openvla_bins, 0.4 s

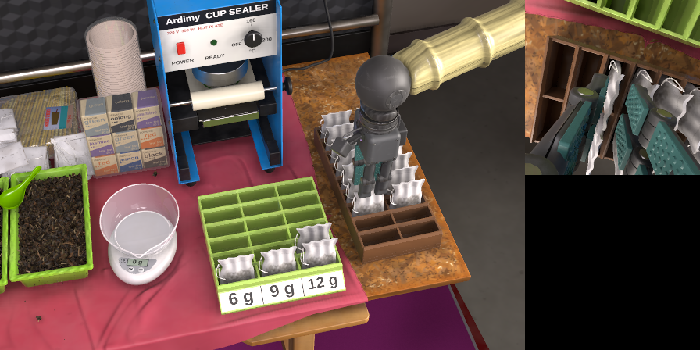R 189 11 1538, 1 67 75, -24 -72 65, 20. Base. Camera 1274, -2 -67 -74

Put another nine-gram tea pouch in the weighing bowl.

129 128 129 128 129 127 46 128 128 128
